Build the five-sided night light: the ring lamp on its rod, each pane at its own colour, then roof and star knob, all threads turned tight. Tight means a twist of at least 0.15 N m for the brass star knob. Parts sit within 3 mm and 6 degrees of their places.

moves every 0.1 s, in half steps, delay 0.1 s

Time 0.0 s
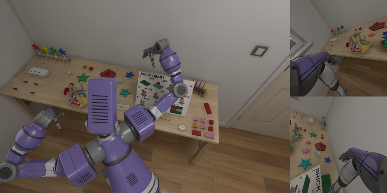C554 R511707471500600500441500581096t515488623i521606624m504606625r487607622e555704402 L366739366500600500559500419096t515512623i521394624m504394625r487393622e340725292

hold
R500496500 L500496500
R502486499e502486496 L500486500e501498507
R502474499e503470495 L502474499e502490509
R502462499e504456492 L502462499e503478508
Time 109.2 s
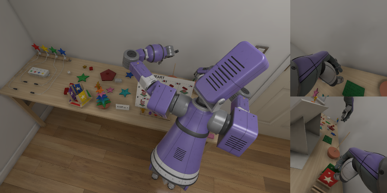C554 R615759477492600504416491554012t515533625i523560626m507560626r490540566e648704393 L531730496496600506557507418012t515467624i523440625m507439625r490460566e482672434

R493540508502504499500
R492544506
R497532502
R500518500
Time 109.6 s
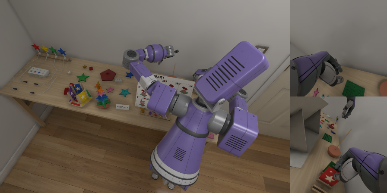C554 R614765479493600505417491555012t515533625i523560626m507560626r490540566e644707394 L531730496496600506557507418012t515467624i523440625m507439625r490460566e482672434

hold
Ri500500499m499501500
Rm499502500
hold
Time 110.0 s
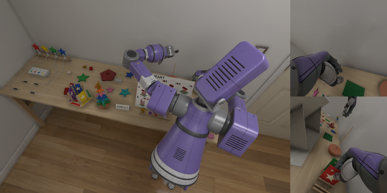C554 R614768479493600505417491555011t515533625i523560625m506559625r490540566e643708394 L531730496496600506557507418012t515467624i523440625m507439625r490460566e482672434

hold
hold
Rm500503501
Rt500506500i500497501m501498501
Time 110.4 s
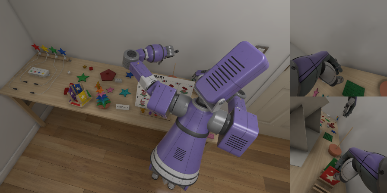C554 R614768479493600505417491555011t515533625i523560625m506559625r490540566e643708394 L531730496496600506557507418012t515467624i523440625m507439625r490460566e482672434

Ri500496501m501497501
Rt500506499i500495500m500496500
Rt500506500i500493500m500494500
R500488500t500505500i500494500m500494500
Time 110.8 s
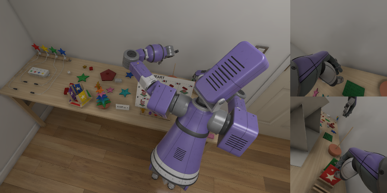C554 R614768479493600505417491555001t515539625i524555626m506555626r490540566e643708394 L531730496496600506557507418012t515467624i523440625m507439625r490460566e482672434

R500458500t500501500i500496499m500499500
R501428502t501506497i499496498m499498498r500500499e530464497
R500408500t501511495i499496497m499497497r500500497e534452499
R500398500t502512495i499496498m499495497e530446499
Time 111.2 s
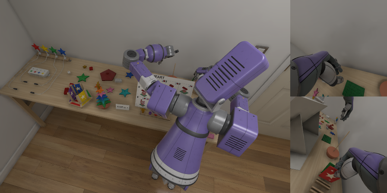C554 R614755479493600505417491555000t515539624i524553626m506554625r490540565e648701393 L531730496496600506557507418012t515467624i523440625m507439625r490460566e482672434

R500394500i499495498r500500497
R501394494t501510497m500495498r500500497 L512496499500498500500
R507400479500502500500 L541484494500494500500
R515410461500506500500r500500497 L571474487500492500500
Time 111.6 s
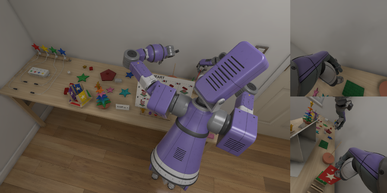C554 R615733477494600506417492556000t515540624i524553626m506554625r490540561e655691392 L534729495496600506558507419012t515467624i523440625m507439625r490460566e485671436

R523434439498510501500e575464447 L592468484501490502500
R528450419498514501500r500501497 L600472482500488500500e595468540
R530456408498514501500 L608486482500486500500e602472537
R530462408498514501500 L605504482500486500500e607490533
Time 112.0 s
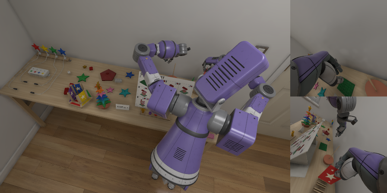C554 R620720461494600506423492563000t515540624i524553626m506554625r490541558e671684378 L555724492495600506565508424012t515467624i523440625m507439625r490460566e503665444

R530466408498514501500r500501498 L603522483500486500500e611504528
R531462407497514500500 L602534484500486500500e611514522
R531462407497514500500 L602538484500488500500e612516514
R531462410498514501500 L598544482501488502500
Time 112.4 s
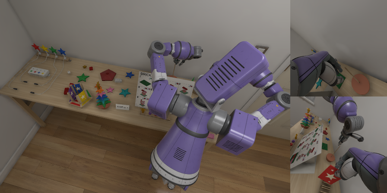C554 R626714444495600506429492570000t515540624i524553626m506554625r490542556e681681365 L573729489494600505571508430012t515467624i523440625m507439625r490460566e521666448

R528466415500512500500 L590556483501488502500
R525470428499510498500 L583566486502490499500
R519478447497508500500 L577574488502492499500
R513484465 L573578489500492500500
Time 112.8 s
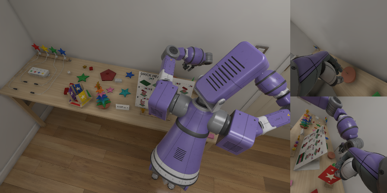C554 R632706427496600506436492576000t515540624i524553626m506554625r490542556e689677345 L594743485493600505577509437012t515467624i523440625m507439625r490460566e548677448

R506492482498502501500 L568576490500492500500
R502498493 L559566492502492499500
R500500497 L543548494502494499500e557534473
Rt502511496r500501500 L529532495
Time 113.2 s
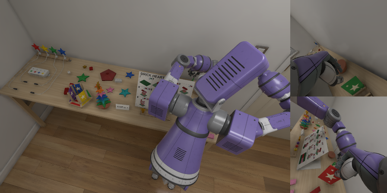C554 R632705424495600506437492577000t515540624i524553626m506554625r490542556e689677343 L606756483493600505581509441012t515467624i523440625m507439625r490460566e561686443

L514516499
L506508498
hold
L500500500
